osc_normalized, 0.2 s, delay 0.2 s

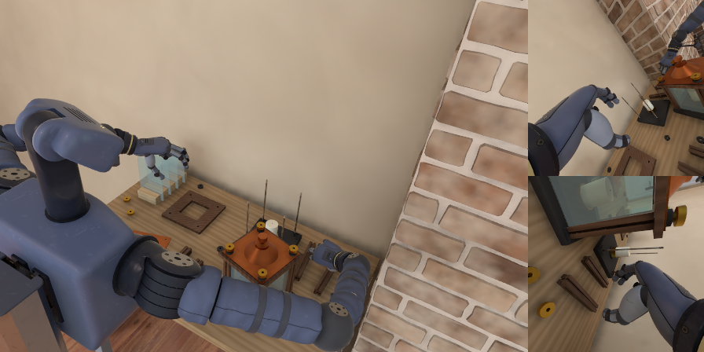R 616 -373 962, 65 2 -76, 0 100 3, 58, tips 15 10 124, 24 83 125, 6 83 125, -10 40 66, -22 39 60. L 481 115 1191, 33 -33 -88, -62 63 -47, 66, tips 15 -6 124, 24 -87 125, 6 -87 125, -10 -41 66, -22 -39 60. Base. Camera -320 -606 1994, 71 36 -61, 50 -86 7

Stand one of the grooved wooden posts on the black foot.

[0.000, 0.000, -0.076, 0.000, 0.000, 0.000, -0.21, 0.000, 0.000, 0.000, 0.000, 0.000, 0.000, 0.000, 0.000, 0.000, 0.000, 0.000, 0.000, 0.000, 0.000, 0.000, 0.001, 0.000, -0.080, 0.000, 0.000, 0.000, -0.37, 0.000, 0.000, 0.000, 0.000, 0.000, 0.000, 0.000, 0.000, 0.000, 0.000, 0.000, 0.000, 0.000, 0.000, 0.000, 0.000, 0.000, 0.000]
